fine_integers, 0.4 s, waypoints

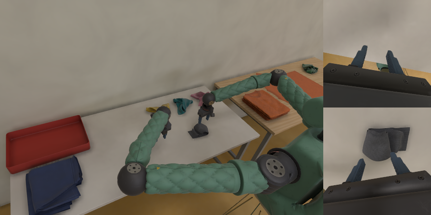R 714 9 912, 1 -6 -100, -9 99 -6, 66. L 642 420 974, 0 0 -100, 2 -100 0, 50. Base. Camera -117 912 1990, 65 -41 -65, -47 -88 9
71390,865,91169,-1373,31341,-934,6553,64242,42004,97375,-31403,-336,1,4958,0,0,0

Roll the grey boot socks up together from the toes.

71670,-1786,89898,-1375,31340,2759,7158,64268,42003,97283,-31403,-332,8,4958,4,1,-1
